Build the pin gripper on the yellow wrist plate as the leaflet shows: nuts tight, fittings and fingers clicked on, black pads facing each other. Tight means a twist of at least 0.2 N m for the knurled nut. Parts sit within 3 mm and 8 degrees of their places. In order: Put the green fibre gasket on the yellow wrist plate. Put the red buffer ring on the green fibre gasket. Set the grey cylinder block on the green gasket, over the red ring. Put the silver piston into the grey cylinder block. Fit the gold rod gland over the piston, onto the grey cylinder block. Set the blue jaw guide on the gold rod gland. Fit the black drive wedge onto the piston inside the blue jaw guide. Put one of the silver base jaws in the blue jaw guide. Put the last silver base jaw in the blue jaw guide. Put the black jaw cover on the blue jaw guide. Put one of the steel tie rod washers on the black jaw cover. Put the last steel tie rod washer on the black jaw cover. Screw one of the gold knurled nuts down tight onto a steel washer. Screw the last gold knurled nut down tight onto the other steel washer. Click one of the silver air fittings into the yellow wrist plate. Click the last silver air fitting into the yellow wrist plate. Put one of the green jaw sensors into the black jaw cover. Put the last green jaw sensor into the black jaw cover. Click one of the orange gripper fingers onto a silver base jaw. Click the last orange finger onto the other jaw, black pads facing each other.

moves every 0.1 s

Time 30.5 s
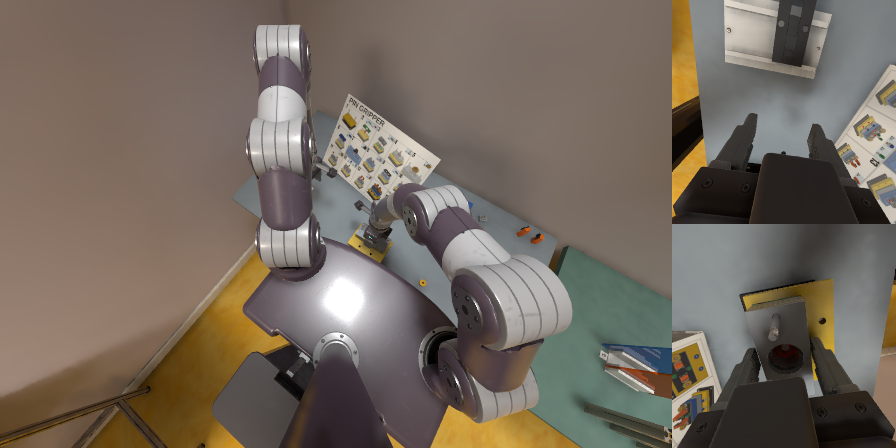C568 R536712320500600500443500418065e543592289 L477694364500600500557500582065e478568351

hold
R500498497
R500488497
R500477497
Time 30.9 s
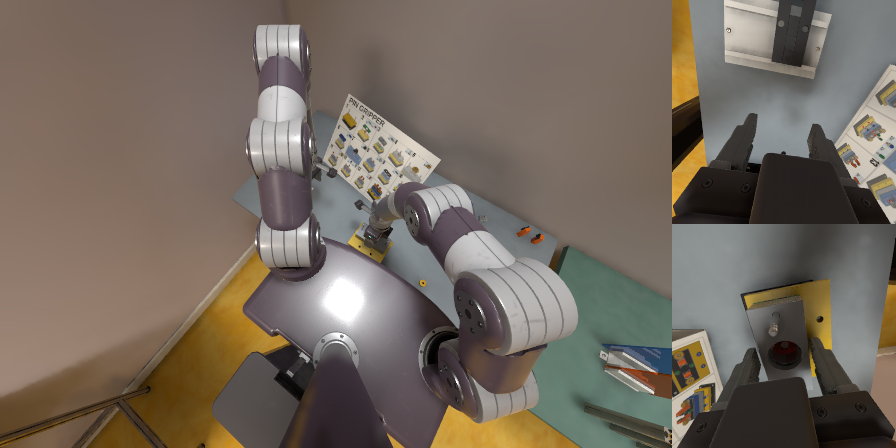C568 R536708320500600500443500418065e543590288 L477694364500600500557500582065e478568350

R501470498
R501467498
R500470498
R500477498
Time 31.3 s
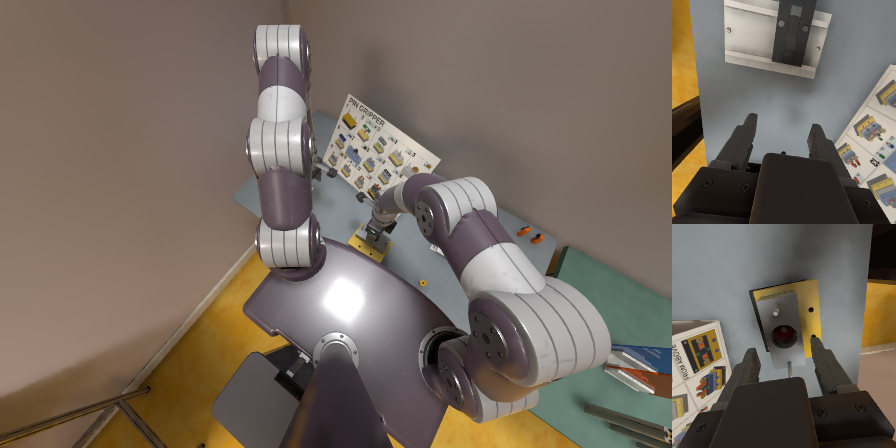C568 R536696320500600500443500418065e544579284 L477694364500600500557500582065e478568351

R500486499
hold
hold
hold
hold
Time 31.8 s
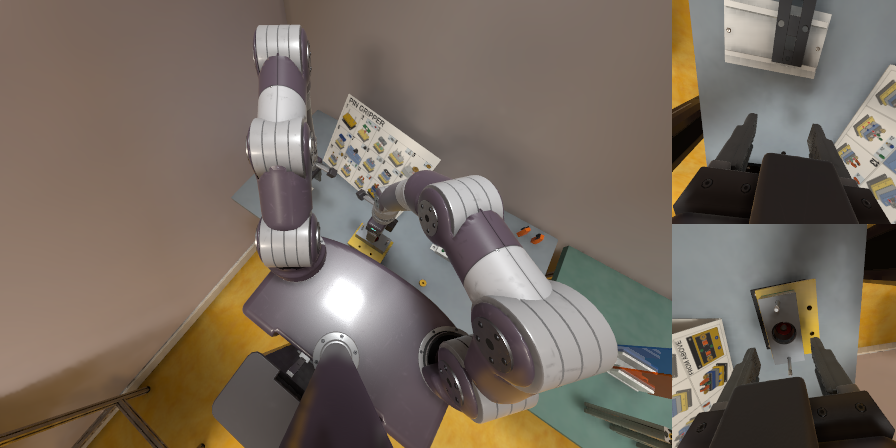C568 R536693320500600500443500418065e544577283 L477694364500600500557500582065e478568351

hold
R501499498
hold
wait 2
R500499498 B497497500
